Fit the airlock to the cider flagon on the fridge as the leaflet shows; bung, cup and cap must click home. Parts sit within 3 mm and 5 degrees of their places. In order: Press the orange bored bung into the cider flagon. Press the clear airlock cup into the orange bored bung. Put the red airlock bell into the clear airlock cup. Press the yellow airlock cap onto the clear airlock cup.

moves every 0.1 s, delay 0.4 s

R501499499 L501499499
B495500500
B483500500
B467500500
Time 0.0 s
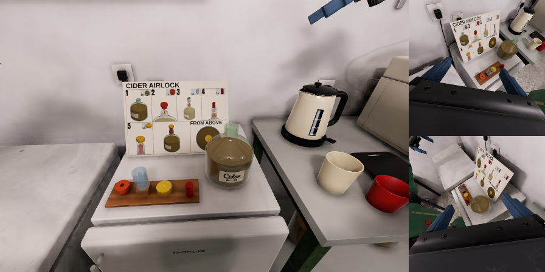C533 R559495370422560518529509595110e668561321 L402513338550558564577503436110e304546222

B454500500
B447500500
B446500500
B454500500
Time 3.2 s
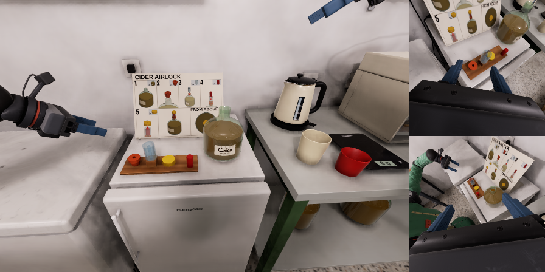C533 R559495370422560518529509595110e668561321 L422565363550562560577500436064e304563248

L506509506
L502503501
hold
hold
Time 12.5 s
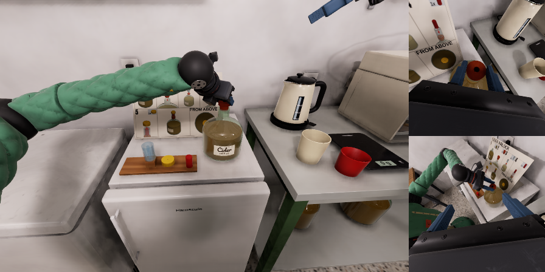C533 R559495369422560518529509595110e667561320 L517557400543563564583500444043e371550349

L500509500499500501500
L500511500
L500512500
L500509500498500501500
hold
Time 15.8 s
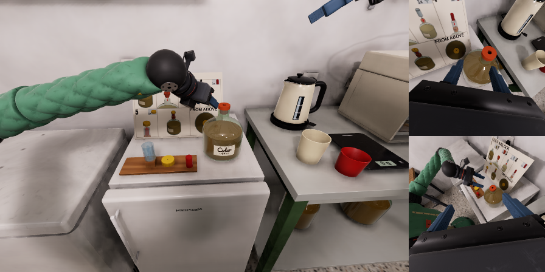C533 R559495369422560518529509595110e667561321 L498556390542562566584500446060e356550339

L453519479499498500500e464512455
L454519477500497500500
L454520476
L455520477500498500500
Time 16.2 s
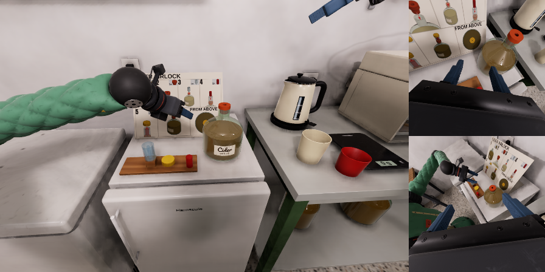C533 R559495369422560518529509595110e667561320 L477563385540562567586500449060e338556322

L459520481
L467520487500499500500
L482518497e490503478
L493515503e499503495
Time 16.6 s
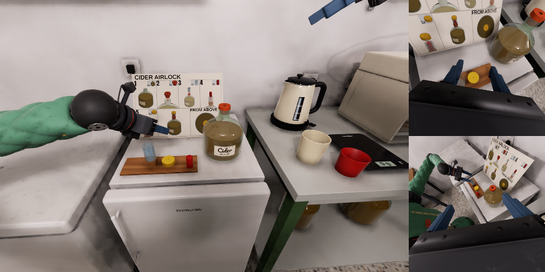C533 R559496369422560518529509595110e668561320 L458573376538562568587500452060e322561301

L499509503
hold
hold
hold
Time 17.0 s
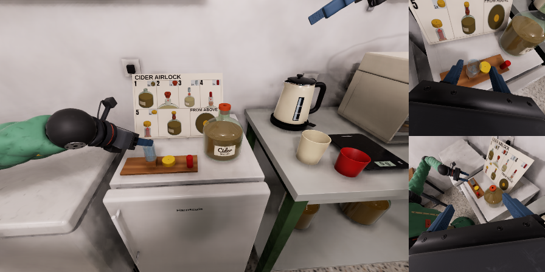C533 R559495370422560518529509595110e668561321 L447581373537562569588500453060e313563283

hold
L502509504499500500500
L504520508
L505524509
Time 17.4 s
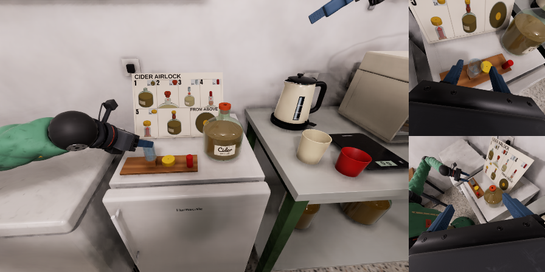C533 R559495370422560518529509595110e668561321 L447582373537562569588500453060e313563283

L505521508500499501500
L503515505
L502510503500500500500
L501505501
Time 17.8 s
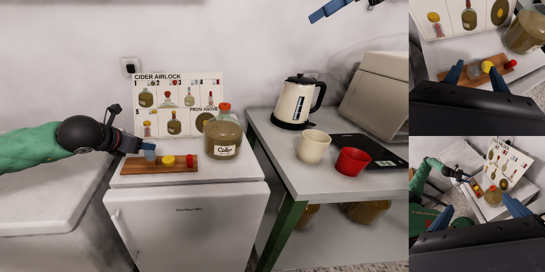C533 R559495370422560518529509595110e668561321 L448588375537563568588499453060e314565284

L500501500
hold
hold
L500499499500500500460
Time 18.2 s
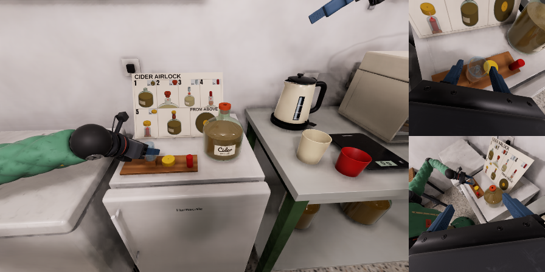C533 R559495369422560518529509595110e668561321 L449594378536563568588500453060e315570287

L500499499500500500460
L500499499500500500460
L499498499500500500490
L499497499500500500490
L500488499500500500490
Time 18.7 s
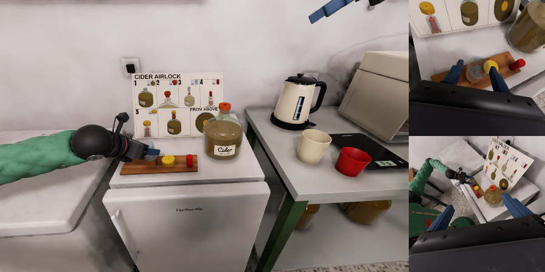C533 R559495370422560518529509595110e668561321 L449594378536563568588500453052e316570287

L501476499e502489507
L504465501e504485512
L510458503e507483519
L519457505500502500500
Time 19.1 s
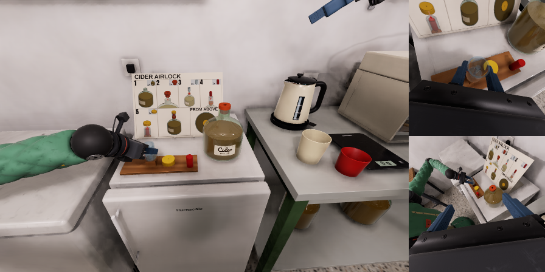C533 R559495370422560518529509595110e668561321 L449594378536564568588500453041e316570287

L528457508
L532460510500503500500
L535461511501503500500
L536462510501503500500e530483543
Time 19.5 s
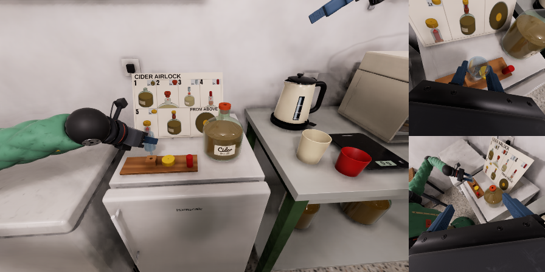C533 R559495370422560518529509595110e668561321 L451582379536564568588500453041e317564292

L537462510501503500500e532481541
L537463511500503499500e533480538
L538464511500503499500
L534469510500502500500
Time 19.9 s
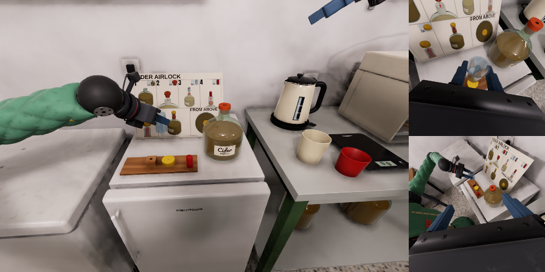C533 R559496370422560517529510595110e668561320 L464565383539564566586500449041e326558308

L530471509501502500500
L524477507
L516483504
L509489501
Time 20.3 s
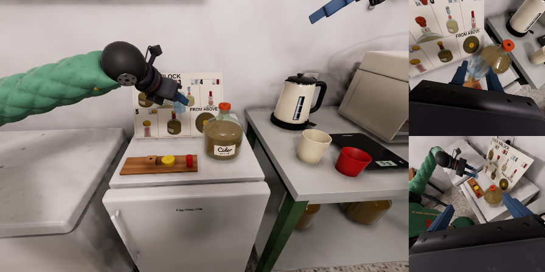C533 R559495369422560518529509595110e668561320 L480550388542564565584500446041e340548324

hold
hold
hold
L499499499
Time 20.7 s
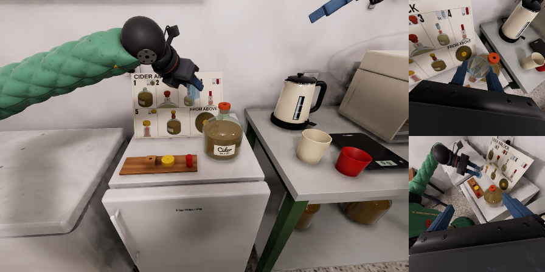C533 R559495369422560518529509595110e667561320 L491540392543563564583500444041e350543333

hold
L498499499
hold
hold
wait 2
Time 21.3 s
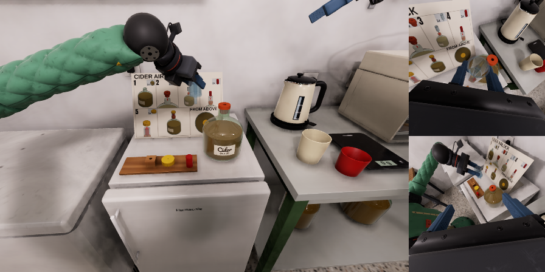C533 R559495369422560518529509595110e667561320 L492540392543563564583500444041e351542334

L516499504
L534499510499500500500e532497525
L545500513e541496530
L544500514e540497527
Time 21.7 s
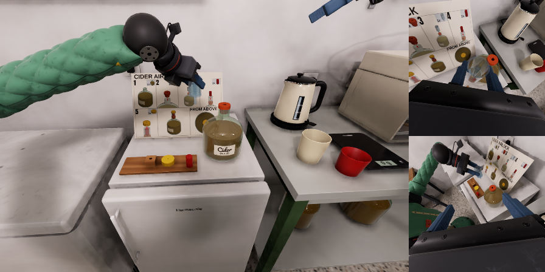C533 R559495369422560518529509595110e667561320 L492540392543563564583500444041e350542334

L536501511500500499500e536501522
L527500508e526503516
L516502504
L508504502
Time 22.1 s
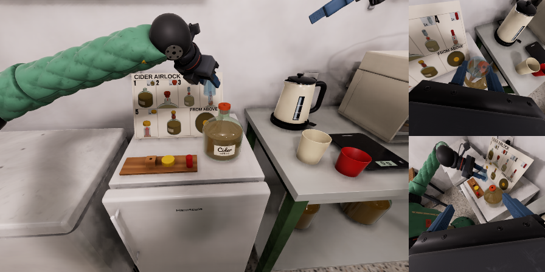C533 R559495369422560517529510595110e667561320 L506540397543564563583500444041e361541342

L503506499
L501507499
L499509498
L499510498
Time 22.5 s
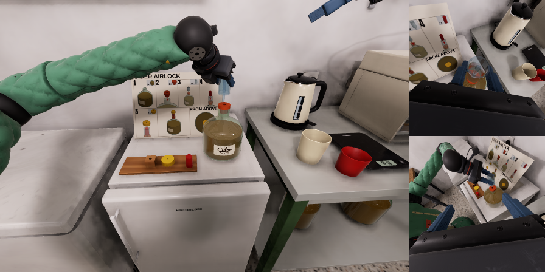C533 R558495369422560518529509595110e667561320 L516541400543564563583499444041e372540348

L498506499
L499501499
hold
hold
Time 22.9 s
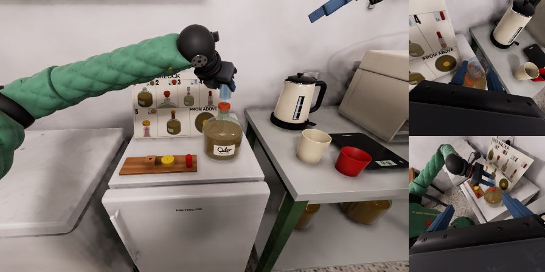C533 R559495369422560518529509595110e667561320 L517545400543564564583499444041e373542349

hold
L499503498
L499507498
L499509499
L499509499
L499509499499500500500
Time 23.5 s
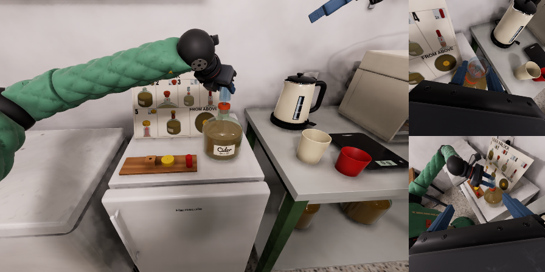C533 R559495369422560518529509595110e667561320 L517547401543564564583499444041e372543349

L499507499499500501500
L500509499
L500511500498500502500
hold
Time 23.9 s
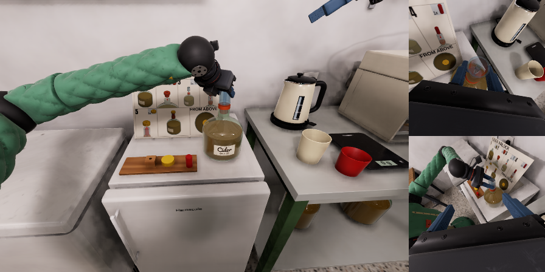C533 R559495369422560518529509595110e667561320 L517551401543564563583499444041e372546349

hold
L500505499498500501500
L500501499499500500500e501501501
L499498498e502500501
